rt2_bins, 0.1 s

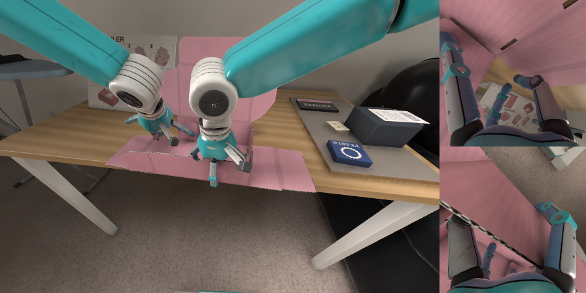R 429 16 755, 23 -2 -97, 13 99 1, 95, tips 0 -54 123, 54 0 123, 0 54 123, -54 0 123. L 540 197 785, 55 20 -81, -83 11 -54, 9, tips 0 11 123, 96 0 108, 0 -11 123, -96 0 108. Base. Head 2 40. Camera 160 3 1037, 77 3 -64, 4 -100 0

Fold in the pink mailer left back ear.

0 128 128 128 128 128 128 38 128 128 128 128 128 128 128 128 128 128 128 128 128 128 128 128 128 128 237 128 128 128 128 128 128 128 128 128 128 128 128 128 128 128 128 128
